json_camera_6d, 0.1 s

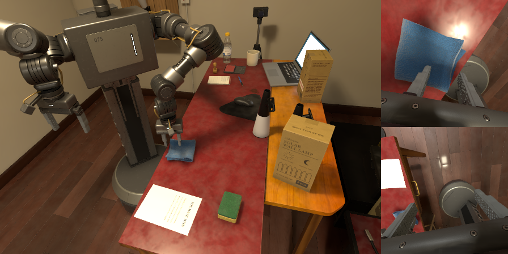R -401 2 771, 8 77 63, -98 -7 21, 110. L -80 71 1039, 8 77 63, -100 4 8, 52. Camera 757, -8 -77 -63
{"right": {"position": [-0.401, 0.002, 0.771], "rotation": [-0.201, 0.634, -0.746, -0.976, -0.065, 0.207], "gripper": 0.110}, "left": {"position": [-0.080, 0.071, 1.039], "rotation": [-0.032, 0.635, -0.772, -0.996, 0.044, 0.077], "gripper": 0.052}}

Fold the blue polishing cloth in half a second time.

{"right": {"position": [-0.401, 0.002, 0.771], "rotation": [-0.201, 0.634, -0.746, -0.976, -0.065, 0.207], "gripper": 0.110}, "left": {"position": [-0.079, 0.087, 1.052], "rotation": [-0.032, 0.634, -0.773, -0.996, 0.044, 0.077], "gripper": 0.052}}
